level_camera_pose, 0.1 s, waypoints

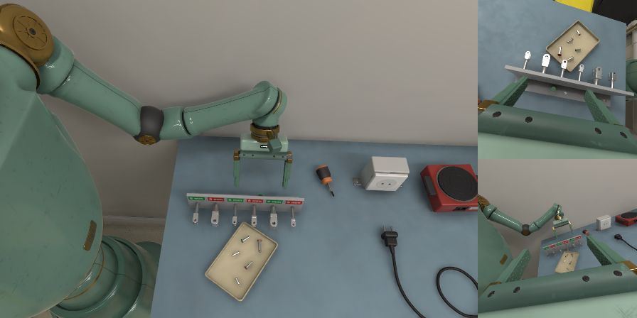R 5 537 -2, 10 18 98, 99 8 -12, 110. L 59 763 404, -4 83 -56, -100 -1 5, 110. Camera 865, 0 85 53, 100 0 0
R501634249510518598599508488110 L515691351496583444400499505110

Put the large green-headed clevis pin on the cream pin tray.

L515693351497583444400499505070
